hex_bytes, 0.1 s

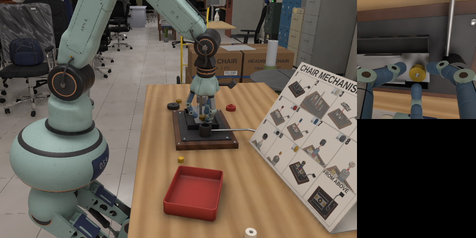R 84 389 964, -1 99 17, -50 14 -85, 36, tips 0 -26 146, 22 13 147, -22 13 147. Base. Camera 1304, 0 39 92, 100 0 0

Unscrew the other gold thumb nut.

8008008008027EBABABE4800800800800800800800800800800800800
